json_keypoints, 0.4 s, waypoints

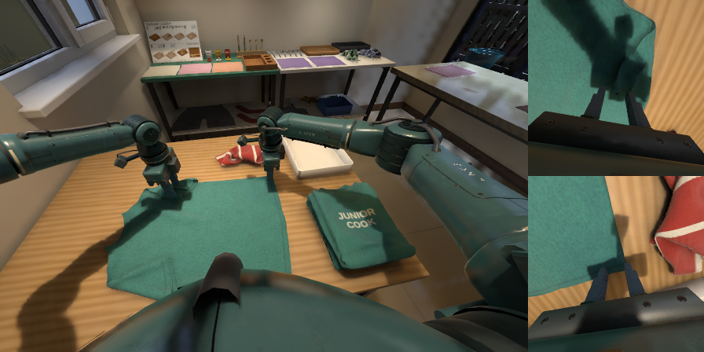R 565 -112 842, 7 0 -100, 99 -8 7, 31. L 537 199 856, 0 -1 -100, 99 -11 0, 37. Base. Head -10 46. Camera 108 -14 1310, 68 -12 -72, -17 -99 0
{"right": {"points": [556.2, -111.1, 961.5, 539.4, -109.6, 840.1, 589.7, -113.5, 843.6]}, "left": {"points": [536.8, 200.0, 976.2, 564.9, 196.2, 856.2, 508.5, 202.3, 856.2]}, "base": [0.0, 0.0, 0.000], "head": [-0.173, 0.804]}

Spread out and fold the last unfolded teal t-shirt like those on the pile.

{"right": {"points": [554.9, -112.7, 936.9, 538.2, -111.1, 815.4, 588.4, -115.1, 819.0]}, "left": {"points": [537.3, 202.6, 945.3, 565.5, 198.8, 825.3, 509.1, 204.9, 825.3]}, "base": [-0.1, 0.0, 0.000]}
